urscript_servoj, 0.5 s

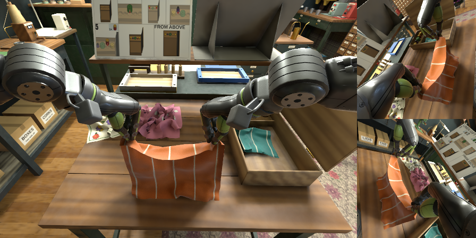R joints 118 49 -96 128 89 -61 42, 391 -73 237, 1 -1 -100, 75 66 0, 0, tips 14 40 125, 21 51 126, 4 49 126, -13 47 122, -28 49 110. L joints 129 54 -109 127 96 -55 31, 398 132 239, 1 0 -100, -73 68 -1, 0, tips 14 -42 125, 21 -47 125, 4 -49 126, -13 -47 122, -28 -49 109. Torso joints 356. Base. Head 0 40. Camera 108 14 538, 76 -1 -65, 0 -100 1
servoj([2.0556, 0.8612, -1.6840, 2.2279, 1.5537, -1.0680, 0.7338]) # right
rq_move(255) # right
set_thumb([0.014, 0.040, 0.125]) # right
set_index([0.021, 0.051, 0.126]) # right
set_middle([0.004, 0.049, 0.126]) # right
set_ring([-0.013, 0.047, 0.122]) # right
set_little([-0.028, 0.049, 0.110]) # right
servoj([2.2485, 0.9505, -1.9067, 2.2091, 1.6839, -0.9609, 0.5430]) # left
rq_move(255) # left
set_thumb([0.014, -0.042, 0.125]) # left
set_index([0.021, -0.047, 0.125]) # left
set_middle([0.004, -0.049, 0.126]) # left
set_ring([-0.013, -0.047, 0.122]) # left
set_little([-0.028, -0.049, 0.109]) # left
set_torso([0.356])
set_base([0.000, 0.000, 0.0000])
set_head([-0.0007, 0.6994])

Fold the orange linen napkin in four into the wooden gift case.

servoj([1.9313, 0.8053, -1.7712, 2.0681, 1.4409, -0.9499, 0.6380]) # right
set_thumb([0.018, 0.073, 0.109]) # right
set_index([0.019, 0.031, 0.117]) # right
set_middle([0.005, 0.039, 0.120]) # right
servoj([2.0886, 0.8759, -1.9592, 2.0470, 1.5792, -0.8447, 0.4632]) # left
set_thumb([0.019, -0.073, 0.109]) # left
set_index([0.019, -0.032, 0.117]) # left
set_middle([0.005, -0.038, 0.120]) # left
set_ring([-0.013, -0.048, 0.122]) # left
set_little([-0.027, -0.049, 0.109]) # left
